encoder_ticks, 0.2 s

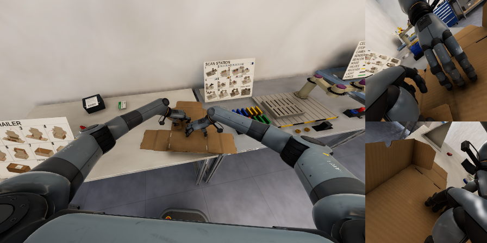R joints 51 38 -65 77 98 -52 -60, 571 -55 16, 1 3 -100, -2 100 3, 96, tips 17 -12 121, 29 106 123, 6 107 125, -18 107 121. L joints 52 29 -57 57 108 -44 -64, 651 38 23, 6 -24 -97, -28 93 -24, 27, tips 18 -16 108, 27 -77 109, 6 -44 75, -13 -40 67. Torso joints 714. Base. Head 4 50. Camera 123 4 665, 65 4 -76, 6 -100 0
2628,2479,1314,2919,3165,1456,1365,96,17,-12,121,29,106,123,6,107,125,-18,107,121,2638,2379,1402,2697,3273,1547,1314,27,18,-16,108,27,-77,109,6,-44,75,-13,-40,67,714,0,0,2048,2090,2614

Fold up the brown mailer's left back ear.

2629,2461,1304,2892,3159,1454,1363,87,17,-8,122,29,106,124,6,105,126,-18,107,121,2639,2399,1409,2713,3276,1535,1320,27,18,-16,108,27,-77,109,6,-44,75,-13,-40,67,714,0,0,2048,2089,2614
